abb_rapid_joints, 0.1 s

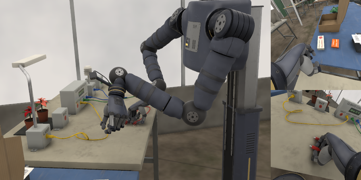R joints 33 61 -102 126 -19 -72 139, 323 -216 -4, 17 29 -94, 86 -50 0, 6, tips 18 31 106, 18 60 108, 7 44 74, -10 40 66, -22 39 60. L joints 18 -7 -27 99 -47 -115 112, 516 152 134, 43 5 -90, 13 -99 0, 13, tips 17 -28 106, 17 -67 108, 7 -44 74, -10 -40 66, -21 -40 59. Torso joints 776. Base. Camera 631 1190 571, -21 -94 -27, -97 23 -4
T_ROB_R: MoveAbsJ [32.6,60.5,-101.8,126.1,-18.8,-72.4,138.5], vmax, fine, tool0;
T_ROB_R: g_MoveTo 5.8;
T_ROB_R: Set_thumb [17.6,31.2,105.9];
T_ROB_R: Set_index [18.1,60.2,107.6];
T_ROB_R: Set_middle [6.6,43.7,73.7];
T_ROB_R: Set_ring [-9.7,39.9,66.0];
T_ROB_R: Set_little [-21.5,39.0,59.6];
T_ROB_L: MoveAbsJ [18.2,-7.4,-27.4,99.4,-46.9,-115.1,112.3], vmax, fine, tool0;
T_ROB_L: g_MoveTo 12.6;
T_ROB_L: Set_thumb [17.0,-27.6,106.2];
T_ROB_L: Set_index [17.3,-66.7,107.9];
T_ROB_L: Set_middle [6.6,-43.7,74.4];
T_ROB_L: Set_ring [-9.5,-39.9,66.1];
T_ROB_L: Set_little [-21.0,-39.5,59.2];
Set_torso [776.2];
Set_base [0.0,0.0,0.0];

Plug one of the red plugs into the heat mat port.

T_ROB_R: MoveAbsJ [32.8,60.7,-101.7,125.7,-18.7,-72.0,138.4], vmax, fine, tool0;
T_ROB_R: g_MoveTo 2.0;
T_ROB_R: Set_thumb [17.6,33.6,105.9];
T_ROB_R: Set_index [18.7,55.2,107.6];
T_ROB_R: Set_middle [6.6,44.0,73.5];
T_ROB_R: Set_ring [-9.8,39.8,65.9];
T_ROB_R: Set_little [-21.2,39.5,59.2];
T_ROB_L: MoveAbsJ [18.2,-7.4,-27.4,99.4,-46.9,-115.2,112.2], vmax, fine, tool0;
T_ROB_L: g_MoveTo 12.4;
T_ROB_L: Set_thumb [17.0,-27.8,106.0];
T_ROB_L: Set_index [17.2,-67.4,107.8];
T_ROB_L: Set_middle [6.6,-43.7,74.1];
T_ROB_L: Set_little [-21.7,-39.5,58.7];
